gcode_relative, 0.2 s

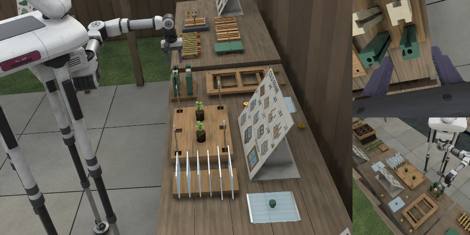R 767 94 166, 1 0 -100, -80 60 -1, 58. Base. Camera -204 -1475 1058, 42 71 -56, 81 -57 -11

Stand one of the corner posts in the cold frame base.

G91 G1 X0.0 Y0.1 Z-1.7
